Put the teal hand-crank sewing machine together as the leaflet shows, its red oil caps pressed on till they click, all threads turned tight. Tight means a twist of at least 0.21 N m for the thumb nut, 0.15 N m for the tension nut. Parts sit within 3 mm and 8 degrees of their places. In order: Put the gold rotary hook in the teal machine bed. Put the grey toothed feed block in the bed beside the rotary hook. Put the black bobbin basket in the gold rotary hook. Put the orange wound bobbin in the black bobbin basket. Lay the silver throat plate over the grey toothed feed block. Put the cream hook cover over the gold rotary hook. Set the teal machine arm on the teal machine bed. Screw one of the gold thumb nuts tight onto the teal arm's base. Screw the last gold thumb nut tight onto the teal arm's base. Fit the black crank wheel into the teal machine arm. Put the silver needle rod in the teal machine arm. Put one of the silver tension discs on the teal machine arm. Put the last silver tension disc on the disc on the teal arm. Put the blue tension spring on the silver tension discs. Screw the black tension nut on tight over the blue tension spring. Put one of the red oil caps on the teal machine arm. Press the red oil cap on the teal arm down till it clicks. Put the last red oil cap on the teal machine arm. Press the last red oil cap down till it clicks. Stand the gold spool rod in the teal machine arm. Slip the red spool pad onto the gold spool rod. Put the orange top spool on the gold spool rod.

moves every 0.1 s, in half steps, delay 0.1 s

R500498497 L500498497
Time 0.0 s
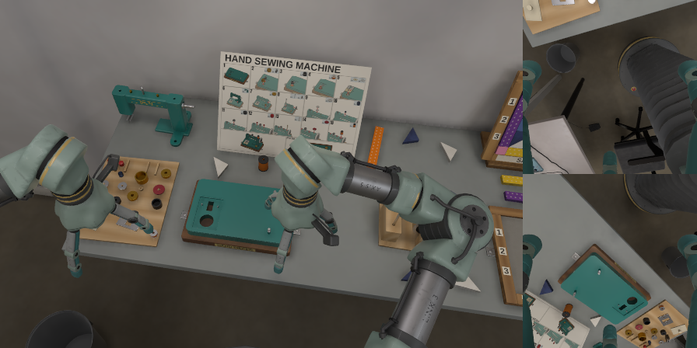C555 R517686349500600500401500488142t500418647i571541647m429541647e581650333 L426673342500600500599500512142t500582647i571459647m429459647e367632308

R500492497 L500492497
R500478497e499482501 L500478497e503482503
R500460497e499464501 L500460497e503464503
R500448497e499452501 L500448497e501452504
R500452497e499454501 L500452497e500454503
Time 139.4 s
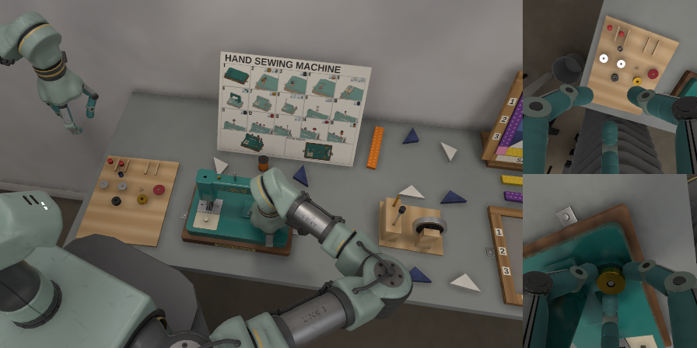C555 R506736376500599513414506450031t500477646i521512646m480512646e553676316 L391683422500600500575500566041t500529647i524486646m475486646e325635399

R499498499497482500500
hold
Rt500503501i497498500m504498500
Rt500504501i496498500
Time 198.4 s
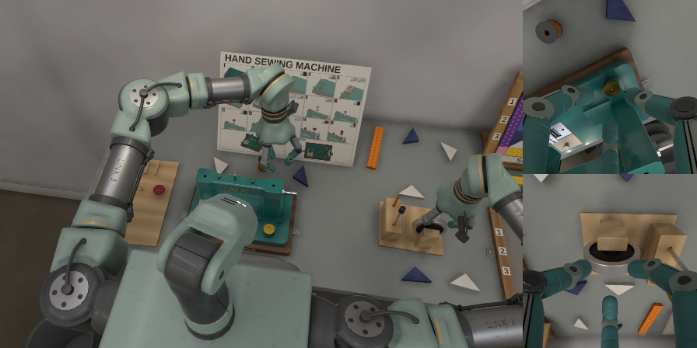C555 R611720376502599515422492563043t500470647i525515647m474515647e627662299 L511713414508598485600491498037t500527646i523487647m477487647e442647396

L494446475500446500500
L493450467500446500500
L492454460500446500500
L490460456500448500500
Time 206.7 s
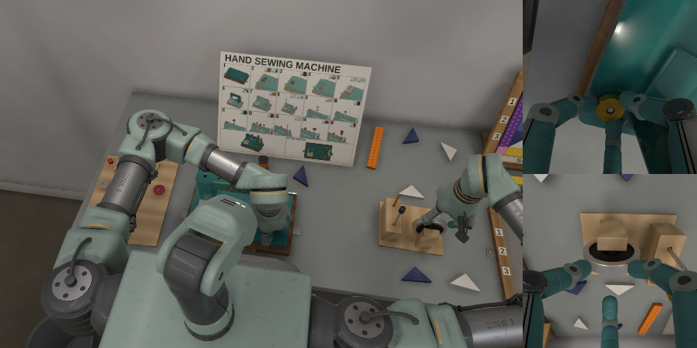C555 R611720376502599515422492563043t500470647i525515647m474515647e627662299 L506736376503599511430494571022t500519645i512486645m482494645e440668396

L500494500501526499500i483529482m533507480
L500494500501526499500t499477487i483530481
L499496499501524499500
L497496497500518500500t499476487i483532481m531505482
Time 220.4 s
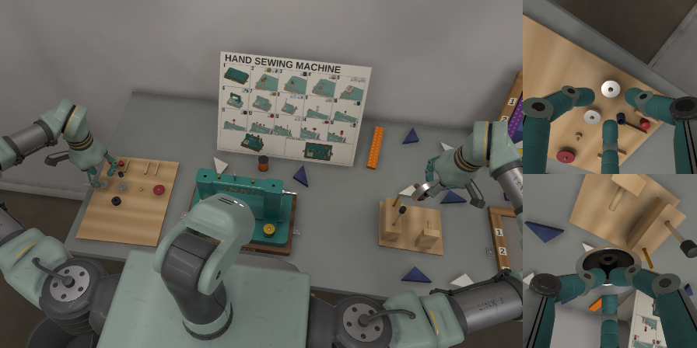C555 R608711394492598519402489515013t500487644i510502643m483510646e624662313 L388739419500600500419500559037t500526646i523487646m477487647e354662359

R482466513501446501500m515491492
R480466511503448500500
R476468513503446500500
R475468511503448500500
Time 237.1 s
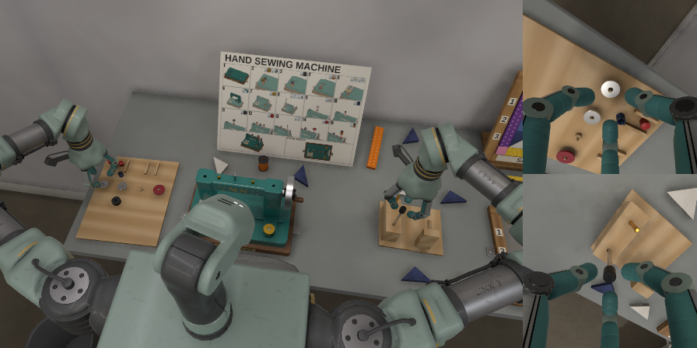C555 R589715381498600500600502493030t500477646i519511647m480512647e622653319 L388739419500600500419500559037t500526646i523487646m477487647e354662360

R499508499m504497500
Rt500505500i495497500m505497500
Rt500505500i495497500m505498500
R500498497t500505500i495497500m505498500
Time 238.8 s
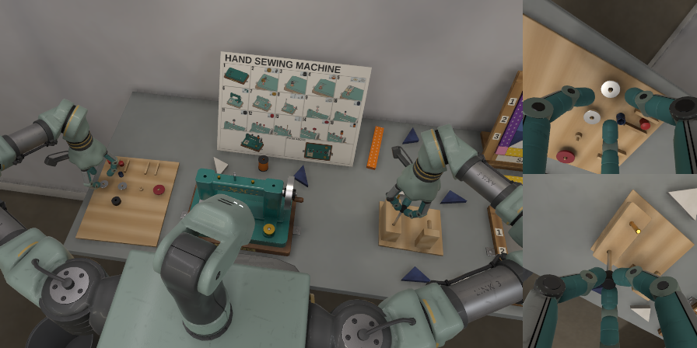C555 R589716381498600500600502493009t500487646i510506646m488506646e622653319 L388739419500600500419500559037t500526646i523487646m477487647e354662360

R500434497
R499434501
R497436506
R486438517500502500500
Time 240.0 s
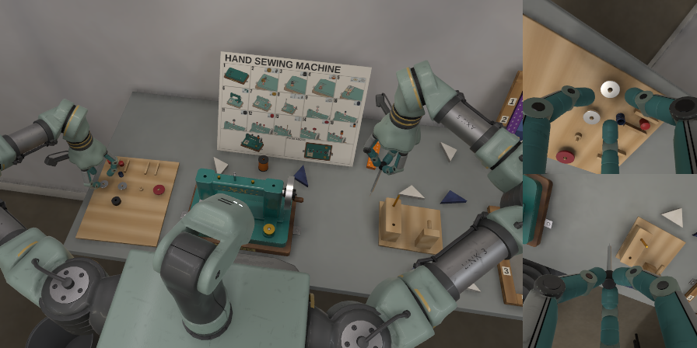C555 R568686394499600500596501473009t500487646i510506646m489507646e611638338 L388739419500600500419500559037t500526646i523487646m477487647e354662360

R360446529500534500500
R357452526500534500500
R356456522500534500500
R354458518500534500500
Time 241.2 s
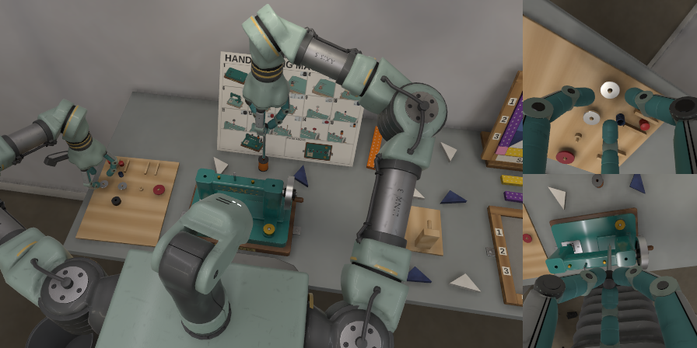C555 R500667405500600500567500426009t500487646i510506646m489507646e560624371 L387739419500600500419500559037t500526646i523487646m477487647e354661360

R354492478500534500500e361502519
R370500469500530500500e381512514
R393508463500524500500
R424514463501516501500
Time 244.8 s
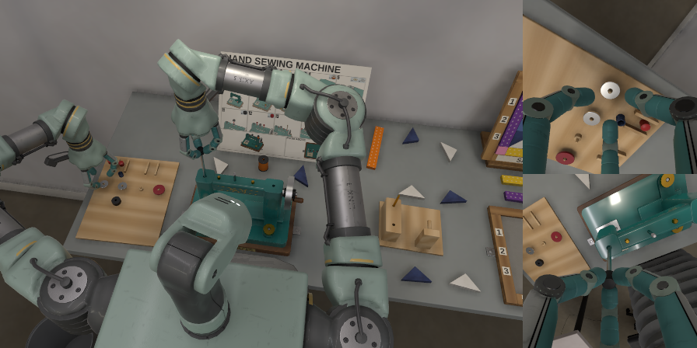C555 R467680397501600501546500411009t500487646i510506646m489506646e533633378 L387740419500600500419500559037t500526646i523487646m477487647e354662360

R503562497i467480469 L500540497
R501568499e499558513 L500532497
R501570496 L501522496
R501568496 L503516497t500497500i497502500m504502500
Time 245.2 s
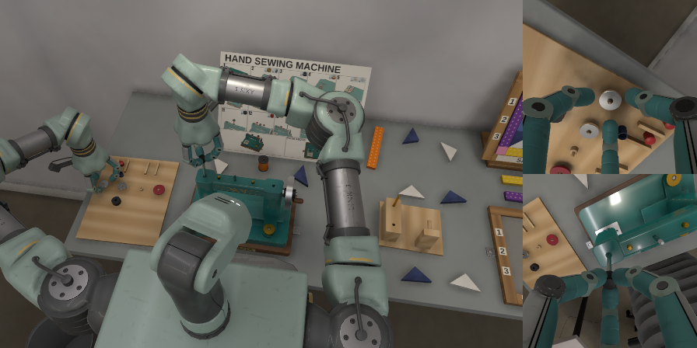C555 R467689397501600500546500411007t500488645i510506646m489506646e534640380 L387746419500600500419500559037t500526646i523487646m477487647e355664361

R501562496 L503512497t500489500i491506500m510505500
R503554497 Li491506500m510505500
R503540497 Lt500497499i495503498m505503498
R503528497t500521486i473484478m527485479 Lt500488494i483510490m518510490
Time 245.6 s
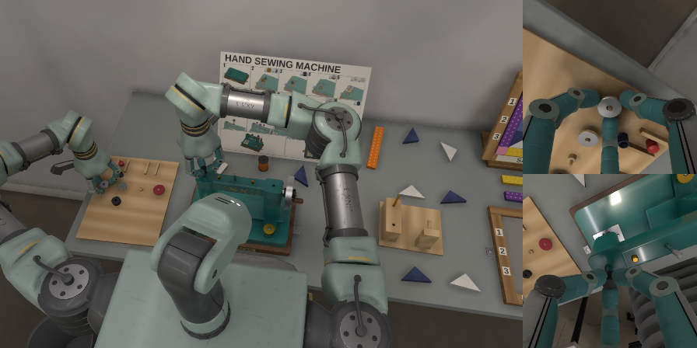C555 R467699397501600500546500411007t500488645i510506646m489506646e535648381 L388749419500600500419500559023t500519646i517490647m483490647e355666361

Rt500508496i490494494m510494494 L500500497t500477486i471517478m530517478
Rt500499500i501500500m499500500 Lt500471482i466519472m535519471
Rt500498500i502501500m498501500 Li466519472m533518473
Rt500497500i503501500m498502500 Lt500474484i466521472m533515474
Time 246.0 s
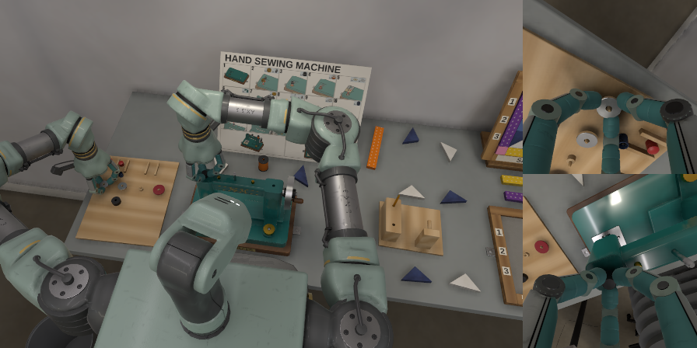C555 R467703397501600500546500411010t500487646i510506646m488507646e535651382 L387749419500600500419500559017t500516645i516491645m486494645e355666361

Li466523471m533511476
Lt500476485i469526471m535507476
Li470527471m536506476
Ri502502500m499500500
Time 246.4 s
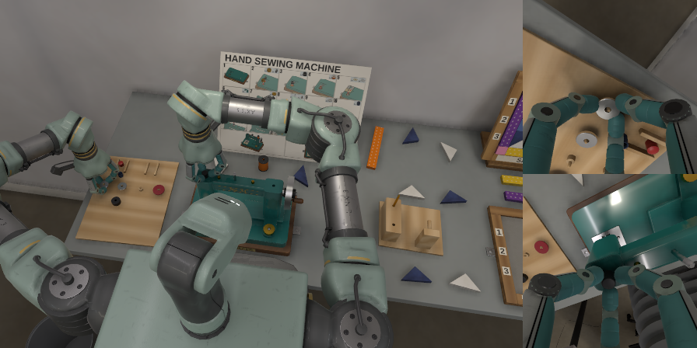C555 R467703397501600501546500411015t500484646i513507646m486508646e535651382 L387749419500600500419500559016t500515644i513487645m484499644e355666361

Rt500499501i502502500m498501500 Li470528471m536506476
Ri502502500
R501488496t500498501 Lm536505476
R503478497t500498500i502501500m499500500
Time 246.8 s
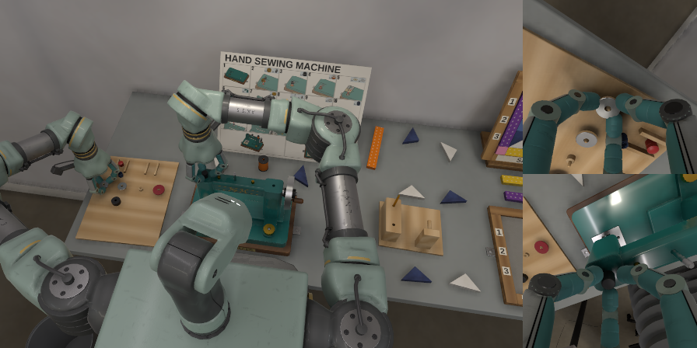C555 R467703397501600500546500411019t500483646i515509646m485509646e535650382 L387749420500600500419500559016t500515644i517490646m487496644e355666361

R507464496
R517454497t500499500 Li462520470m530512478
R542448497 Lt500478486i457512470m523517481
R572444496 Lt500491495i473497486m514524483
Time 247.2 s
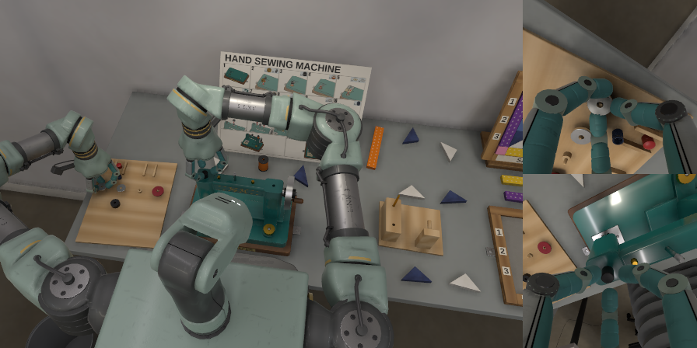C555 R468699397501600501546500411021t500481646i516510646m484509646e536648381 L388749420500600500419500559004t500500636i509513636m505487637e355666361

R607454495 Lt500497501i479497491m502517496
R629464496e616484483 Lt500519513i506481511m474501515
R606480496e591496486 Li508486508m476496515
L503496497m478496512
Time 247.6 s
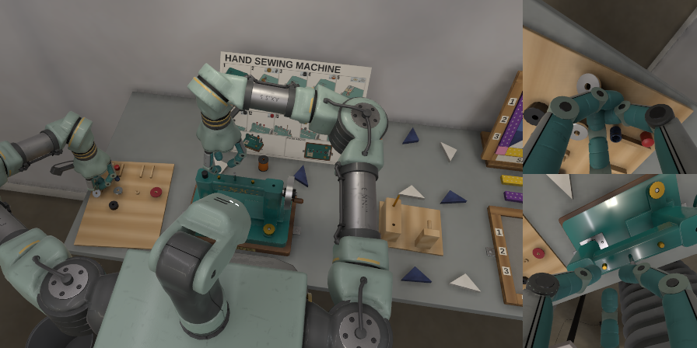C555 R481692397500600501546501411021t500481646i516510646m484509646e548643380 L387749419500600500419500559004t500498636i509511640m512492634e355666361

R524496496
Li502490503m493502502
Li503490503
Li504489504
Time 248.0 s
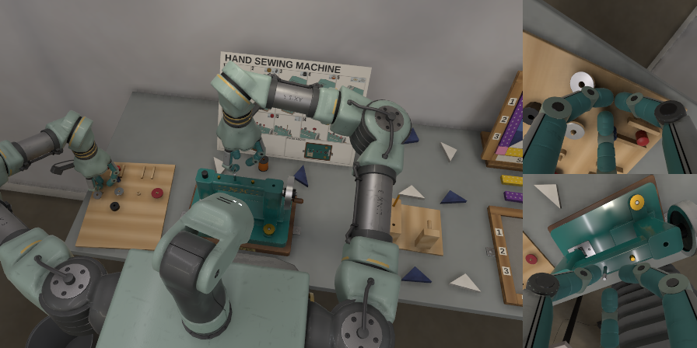C555 R488691397500600501546500411021t500481646i517510646m484509646e555643378 L387749420500600500419500559012t500515647i513502644m489490646e355666361

Li504488504
L503496497i504486504
Li504485504
Li503484504
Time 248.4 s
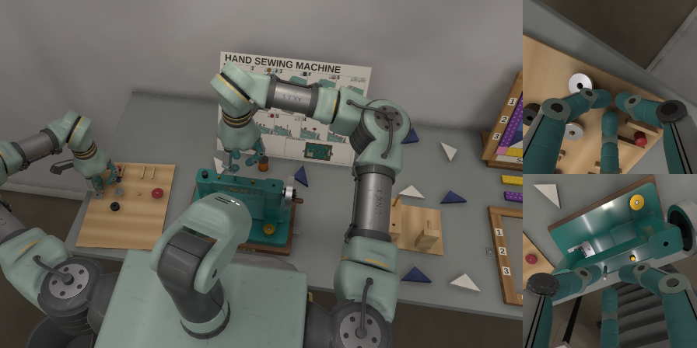C555 R489691397501600501546500411021t500481646i517510646m484509646e556643378 L387749420500600500419500559012t500515646i513499645m487492647e355665361

Li501485502
Li501487502
hold
Li501493501
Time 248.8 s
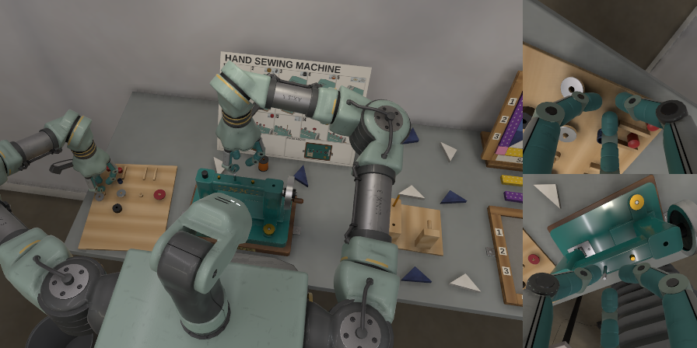C555 R488691397501600501546500411021t500481646i517510646m484509646e555643378 L387749420500600500419500559016t500515646i513488647m487492647e355665361

Li500494501
Li499495500
Li499497500
Li499498500
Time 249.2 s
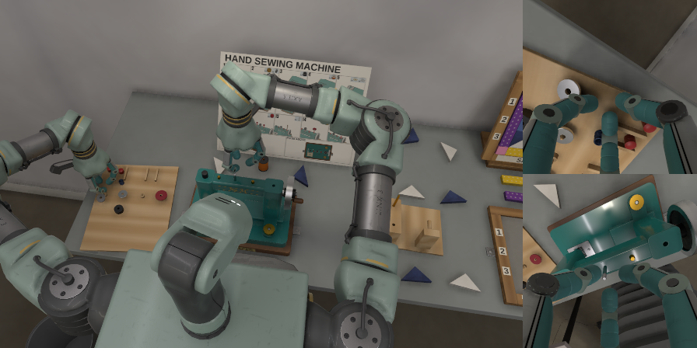C555 R489691397501600501546500411021t500481646i517510646m484509646e555643378 L387749420500600500419500559017t500515646i513484648m487492647e355665361

Li499500500
Lt500502500i501501500m498499500
R508496497 L503492497501502501500t500508500i508498500m493496500
R520492497 L503482497501506501500i509499499
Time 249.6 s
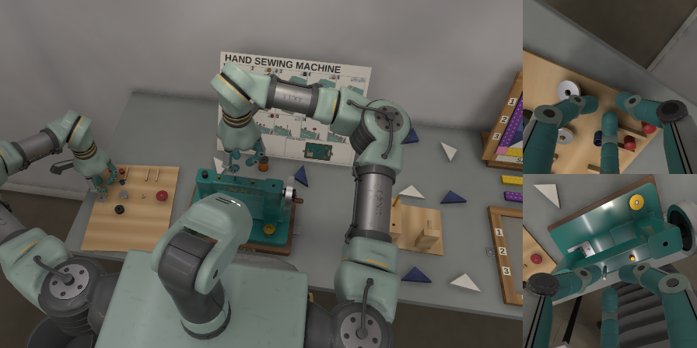C555 R489691397501600501546500411021t500481646i517510646m484509646e555643378 L387749419500600500419500559018t500516646i512484647m487492647e355665361

R544492496 L503466492501514501500i509499499
R572494496 L503450483500522500500i508502500
R602502495 L503442472500528500500i502504500
R627512495 L506442463500532500500i499504500
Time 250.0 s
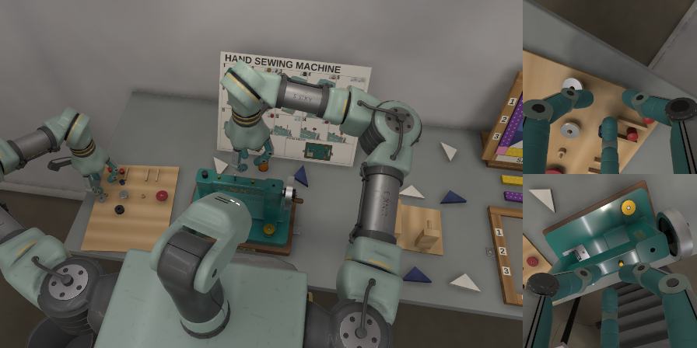C555 R495690397501600501546500411021t500481646i517510646m484509646e560642377 L387744418500600500424500565032t500523646i522485647m481489647e354664360

R641520495 L506452463500528500500
R650526495 L504462470500522500500
R650530495 L503474480500514500500i499501500
R651534496500502500500e616532430
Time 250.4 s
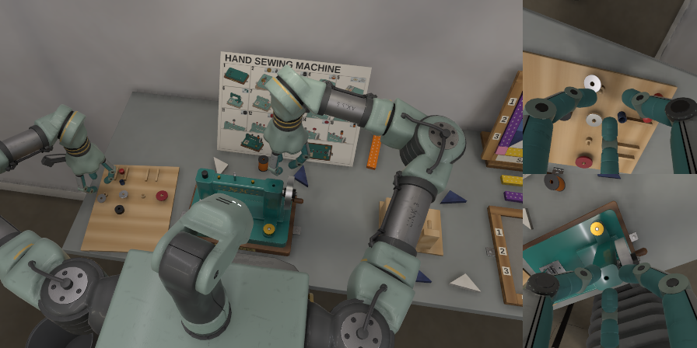C555 R517693397500600501546501411021t500481646i517510646m484509646e578644370 L388737414500600501435499576030t500523646i520488646m480489647e351661356

R650536495
R650536495
R650536495
R650538495
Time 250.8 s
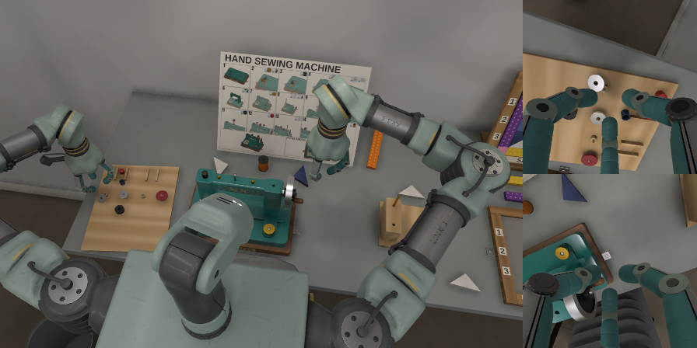C555 R540699396500600501545501411021t500481646i517510646m484509646e596648358 L388736413500600500436500577030t500523646i520488647m480489647e351660355

R650540495
R650542495
R650544495
R647544495500502500500
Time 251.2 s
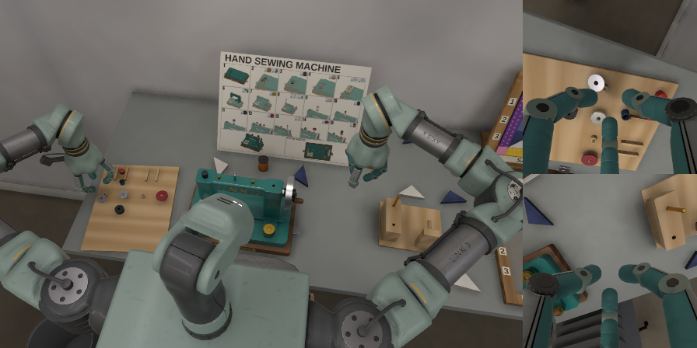C555 R566706396500600501545501411021t500481646i517510646m484509646e611652341 L388736413500600500436500577030t500523646i520488647m480489647e351660355

R636544495
R622540495
R595534496
R566524496
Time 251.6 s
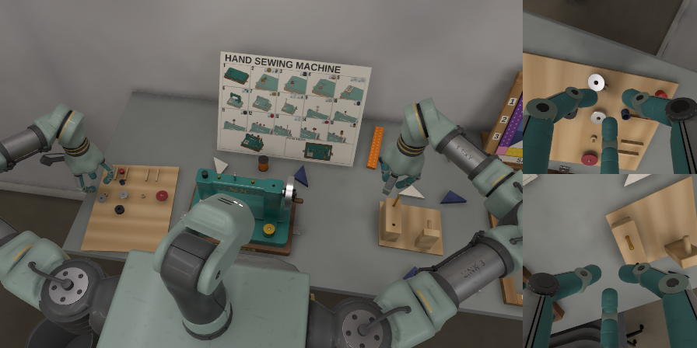C555 R584713395499600500544501410021t500481646i517510646m484509646e616655333 L388736413500600500436500577030t500523646i520488647m480489647e351660355

R540516497
hold
hold
hold
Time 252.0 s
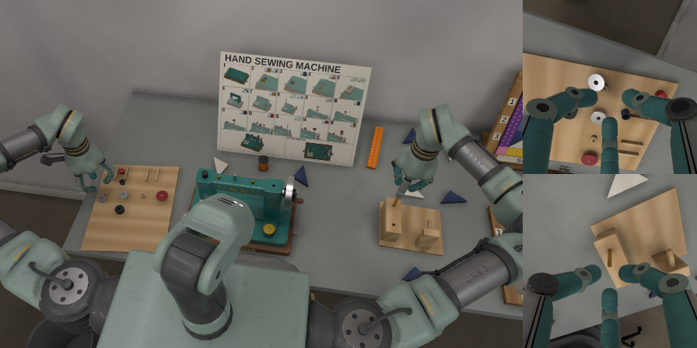C555 R591716395500600500544500410021t500481646i517510646m484509646e618656329 L388736413500600500436500577030t500523646i520488647m480489647e351660355

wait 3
R497496500
hold
R496496499
hold
hold
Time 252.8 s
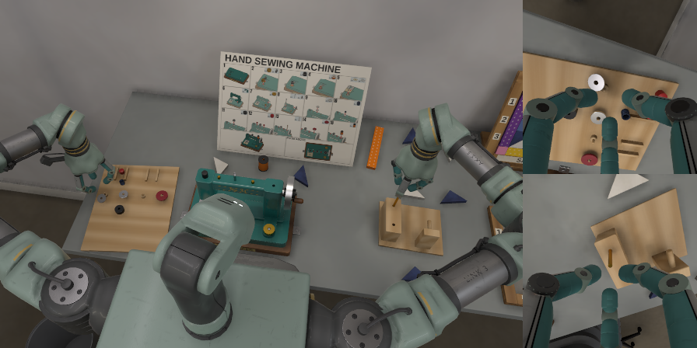C555 R591715395500600500544500410021t500481646i517510646m484509646e618656330 L388736413500600500436500577030t500523646i520488647m480489647e351660355

hold
hold
Lt500505502i504498502m495498502
Lt500521505i518490505m481489505
Lt500538505i536479504m464479504
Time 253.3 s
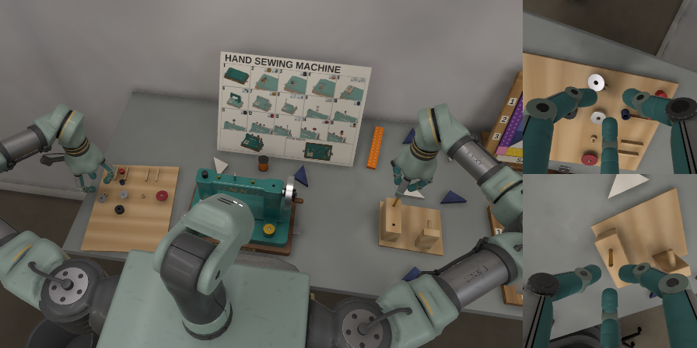C555 R590715395500600500544500410021t500481646i517510646m484509646e618656330 L388736413500600500436500577034t500525648i522487647m478488648e351660355

Lt500547500i544474499m456474499
Lt500539495i536479495m464479495
Lt500524495
Lt500511497
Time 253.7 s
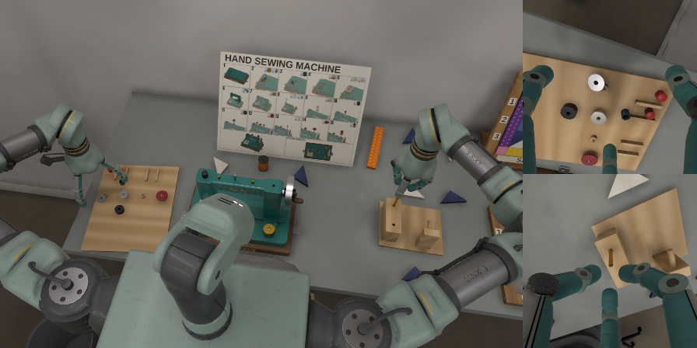C555 R590715395500600500544500410021t500481646i517510646m484509646e618656330 L388736413500600500436500577135t500575649i565462649m434462649e351660355

hold
Lt500499500i499501500m500500499
Lt500485500i492505500m508505500
L501498496500502500500t500487500i490506500m510506500
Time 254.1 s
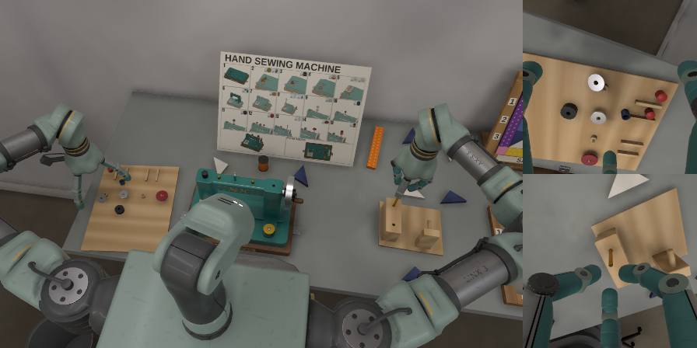C555 R590715395500600500544500410021t500481646i517510646m484509646e618656330 L388736413500600500436500577142t500581647i569460647m430459647e351660355

Lt500489499i491506500m510506500
L500500494t500495499i491505499m509505499
L500500494500502500500t500496500i491505500m509505500
L500500494500504500500t500496500i490505500m510506500
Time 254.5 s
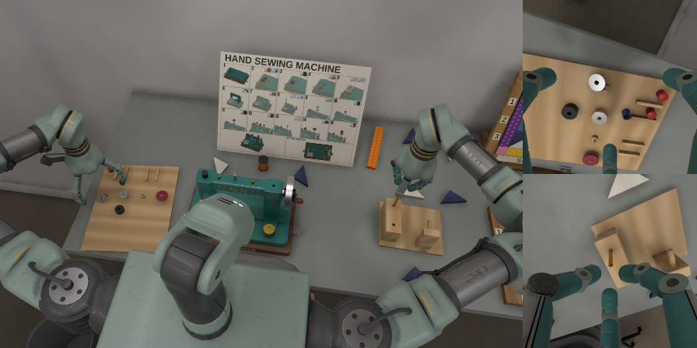C555 R590715395500600500544500410021t500481646i517510646m484509646e618656330 L388736412500600500437500578116t500566647i557467647m443467647e351660355

Lt500495500i490506500m510506500
L500500494t500493500i490506500m510506500
L500500494500504500500t500492500i490506500m510506500
L501502493500506500500t500492500i490506498m510506498
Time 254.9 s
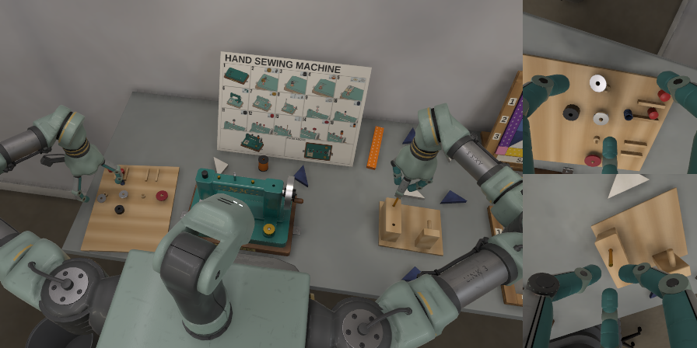C555 R590715395500600500544500410021t500481646i517510646m484509646e618656330 L388737412500600500438500579094t500560647i546474647m454474647e351660354

L501504490500508500500t500492499i490506494m510506494
L501504490500508500500t500492500i490506491m510506491
L501504490500508500500t500492500i489507488m512507488
L501504490500508500500t500488495i491505491m509505491
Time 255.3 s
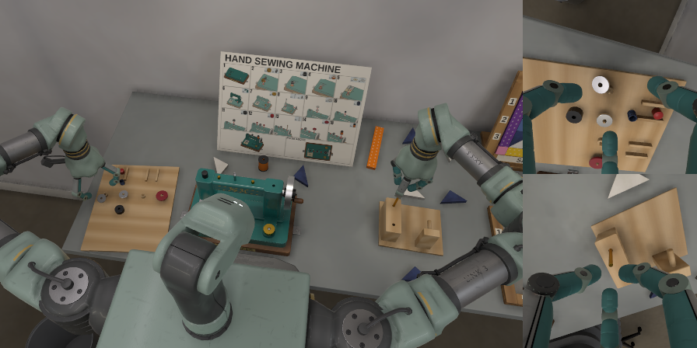C555 R590715395500600500544500410021t500481646i517510646m484509646e618656330 L388738411500600500442500581064t500549647i531482638m469482638e350660354

L501504490500508500500t500488492i497502495m504502495
L500504489500508500500t500488489i497501498m502501498
L500504489501508499500t500489490
L501504490501508499500t500491497i494503497m506504497
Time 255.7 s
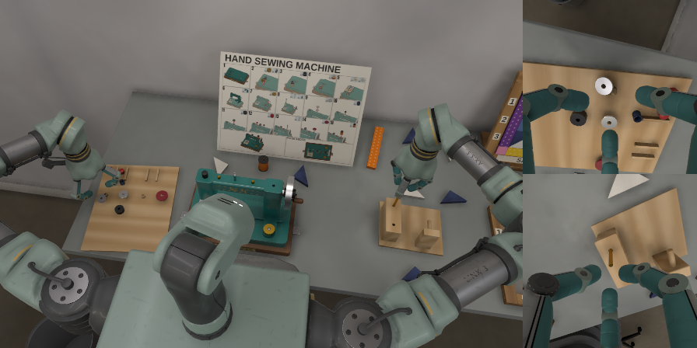C555 R590715395500600500544500410021t500481646i517510646m484509646e618656330 L388738410500600500445500583048t500535638i526485633m474485633e350661353

L501504490500508500500t500505505i499501500m501501500
L503504492500510500500t500503502
L501504490500510500500t500500496i502499501
L501504490500510500500t500494493
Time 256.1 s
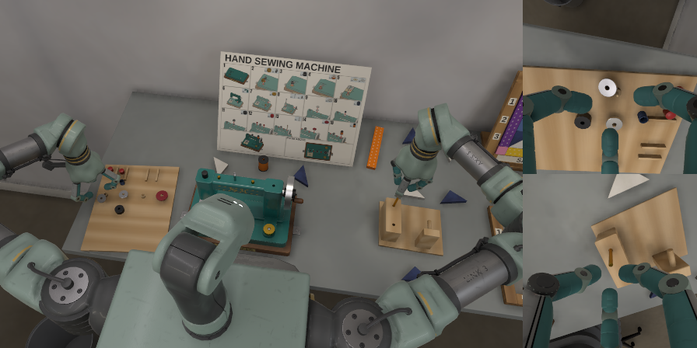C555 R590715395500600500544500410021t500481646i517510646m484509646e618656330 L389740409500600500449500586044t500534638i524486632m476486632e349661353

L501504490500508500500t500493495i492504496m508504496
L501504490500508500500t500502500i501500500m500499500
L501502490t500499500i501499500m499499500
L500502492500506500500t500501500i504498502
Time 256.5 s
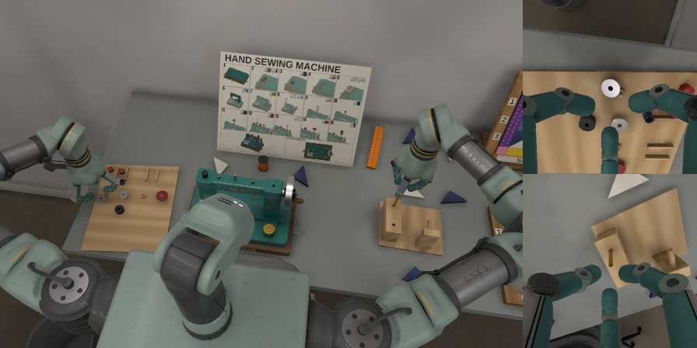C555 R590715395500600500544500410021t500481646i517510646m484509646e618656330 L389741407500600500453500588037t500530633i522487631m478487631e349661352

hold
L500500494
L500500494500502500500
L500500494500502500500
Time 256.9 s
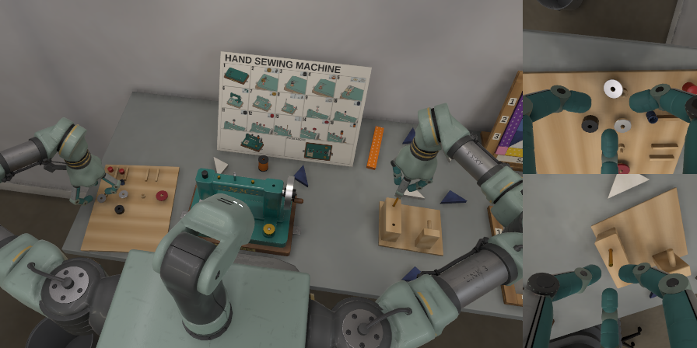C555 R590715395500600500544500410021t500481646i517510646m484509646e618656330 L389741407500600500455500589041t500529632i525486633m475486632e349662352

L500500494500504500500
hold
hold
hold
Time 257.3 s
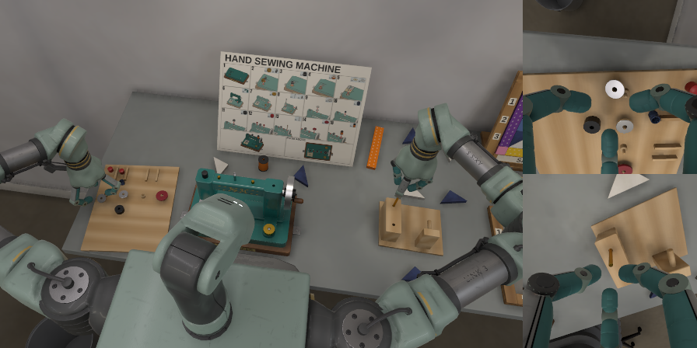C555 R590715395500600500544500410021t500481646i517510646m484509646e618656330 L389741406500600500456500590041t500529632i525486633m475486632e349662351

L500506497
L497516497
L496530499
L496542499
L496540499
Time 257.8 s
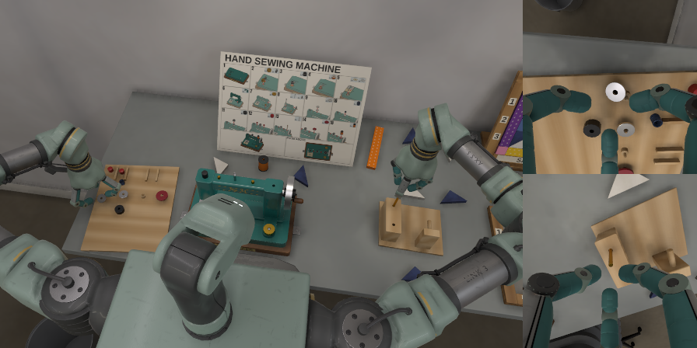C555 R590715395500600500544500410021t500481646i517510646m484509646e618656330 L388744406500600500456500590041t500529632i525486633m475486632e349662352

L499536499
L499526499
L500522497
L500518497
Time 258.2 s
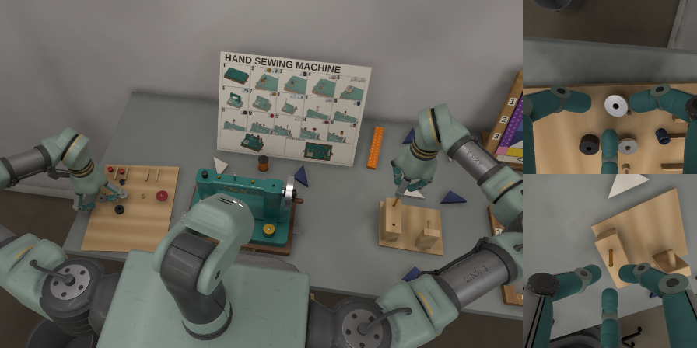C555 R590715395500600500544500410021t500481646i517510646m484509646e618656330 L388750406500600500456500590041t500529632i525486633m475486632e350665353

L500516497
L500510497
hold
hold
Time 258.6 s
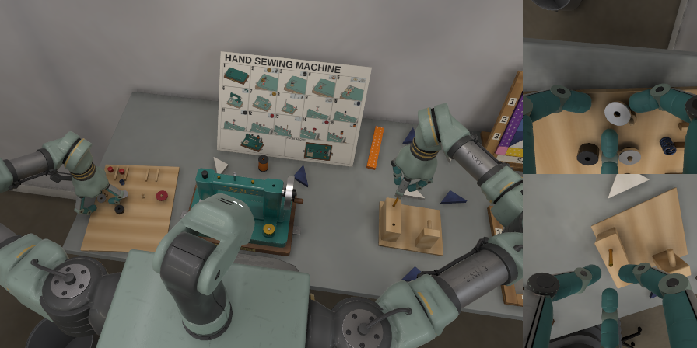C555 R590715395500600500544500410021t500481646i517510646m484509646e618656330 L388753406500600500456500590041t500529632i525486632m475486632e350666353

Lt500491500i493504500m507504500
Lt500487500i490506500m510506500
hold
Lt500491500i491505500m509505500
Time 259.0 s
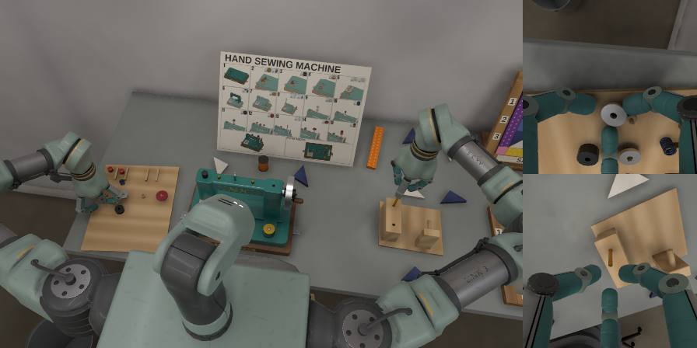C555 R590715395500600501544500410021t500481646i517510646m484509646e618656330 L388753406500600500456500590026t500520632i519489632m481489632e350666353

Lt500503499i499500499m501501499
R499498499 Lt500502498i498501497m502502497
L500502497m502502497
Lt500497499i496502498m505503498
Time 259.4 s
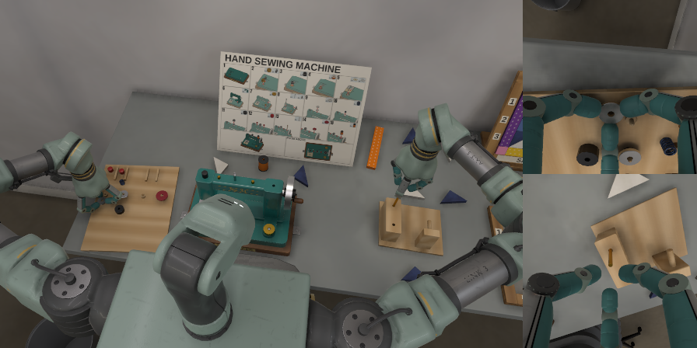C555 R590715395500600500544500410021t500481646i517510646m484509646e618656330 L388753406500600500456500590021t500520631i515491631m484491631e350666353

hold
hold
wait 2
L500494497
L500486497
